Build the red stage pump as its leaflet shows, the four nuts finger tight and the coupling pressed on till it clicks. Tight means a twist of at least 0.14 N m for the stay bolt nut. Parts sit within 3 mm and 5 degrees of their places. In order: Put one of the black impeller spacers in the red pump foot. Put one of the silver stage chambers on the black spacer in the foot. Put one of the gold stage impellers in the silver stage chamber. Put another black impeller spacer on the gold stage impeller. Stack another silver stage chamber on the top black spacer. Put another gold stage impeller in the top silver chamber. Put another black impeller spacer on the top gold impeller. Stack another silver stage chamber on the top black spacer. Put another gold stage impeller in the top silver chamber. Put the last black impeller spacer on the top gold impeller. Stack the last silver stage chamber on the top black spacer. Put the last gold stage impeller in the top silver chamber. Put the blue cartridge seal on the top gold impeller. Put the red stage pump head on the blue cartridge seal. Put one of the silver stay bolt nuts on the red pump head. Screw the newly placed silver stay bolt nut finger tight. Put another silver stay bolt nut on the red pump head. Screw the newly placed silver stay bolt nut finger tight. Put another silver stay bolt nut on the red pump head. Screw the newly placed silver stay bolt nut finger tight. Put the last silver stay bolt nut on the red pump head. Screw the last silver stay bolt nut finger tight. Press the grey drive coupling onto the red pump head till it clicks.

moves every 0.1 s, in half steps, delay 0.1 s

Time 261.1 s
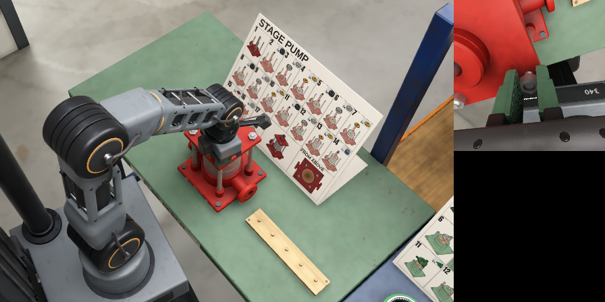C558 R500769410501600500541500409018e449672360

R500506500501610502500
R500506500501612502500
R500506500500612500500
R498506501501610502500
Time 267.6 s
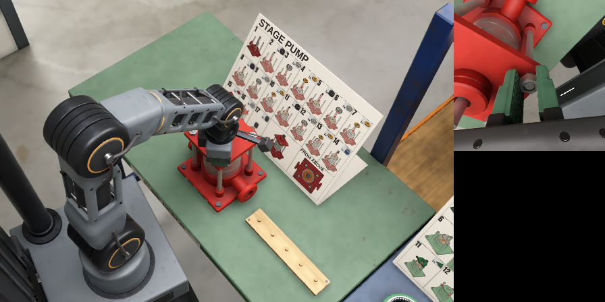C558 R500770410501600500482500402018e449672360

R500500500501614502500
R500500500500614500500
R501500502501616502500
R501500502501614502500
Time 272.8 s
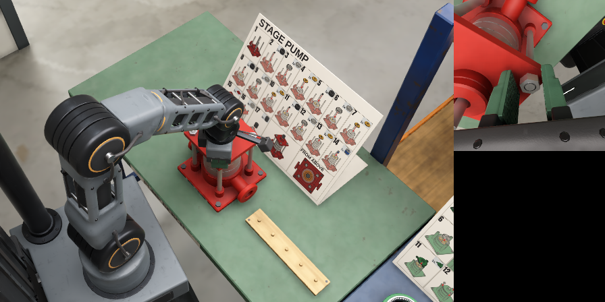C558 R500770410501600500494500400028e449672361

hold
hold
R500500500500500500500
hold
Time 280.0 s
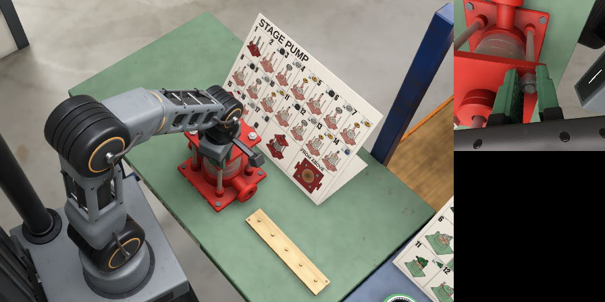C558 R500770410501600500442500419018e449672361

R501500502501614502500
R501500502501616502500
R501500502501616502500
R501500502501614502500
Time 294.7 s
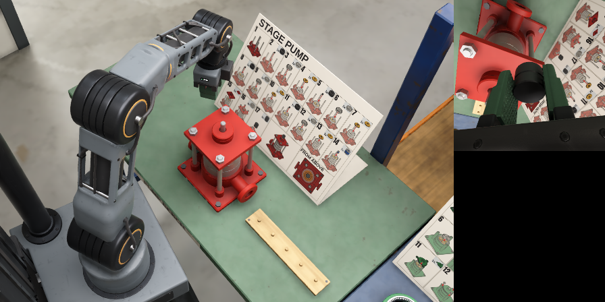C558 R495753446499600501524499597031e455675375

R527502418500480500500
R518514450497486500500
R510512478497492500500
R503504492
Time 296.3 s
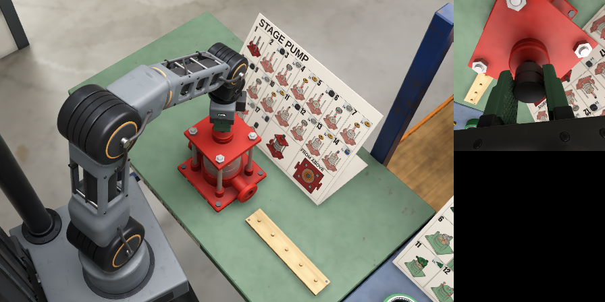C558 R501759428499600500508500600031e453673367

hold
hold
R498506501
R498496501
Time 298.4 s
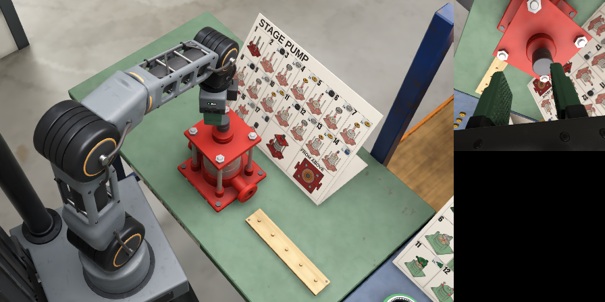C558 R495741423500600500508500600046e446671358

R481478484
hold
R499500498
hold
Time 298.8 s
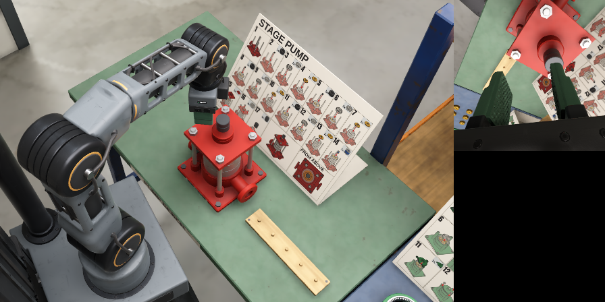C558 R491737420500600500508500600046e442672352

hold
hold
hold
hold
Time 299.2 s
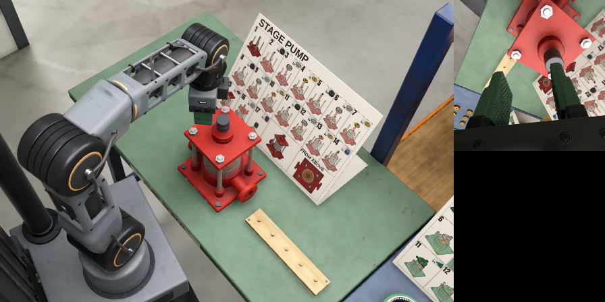C558 R491737420499600500508500600046e442672352

hold
hold
hold
hold
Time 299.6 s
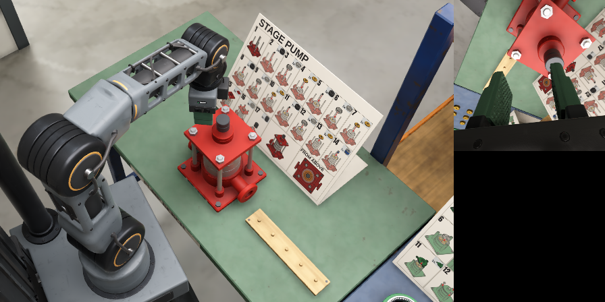C558 R491737420499600500508500600046e442671352

done
